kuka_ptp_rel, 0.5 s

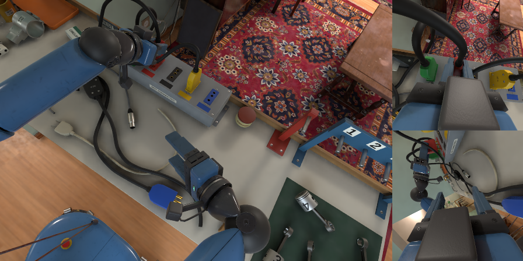R joints 11 7 89 67 -87 15, 536 -93 1008, 26 88 -39, -23 -33 -91, 68. L joints -11 23 75 -16 -46 20, 750 135 1007, 80 5 -59, 6 -100 0, 22. Torso joints 789. Camera 392 -179 1485, 40 14 -90, 58 -80 13

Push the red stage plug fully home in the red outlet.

R: PTP_REL {A1 -0.17, A2 0.58, A3 -0.97, A4 -0.10, A5 0.22, A6 -0.08}
L: PTP_REL {A1 -0.20, A2 -0.60, A3 -0.79, A4 -1.84, A5 2.97, A6 1.72}
L: GRIP(7.8)
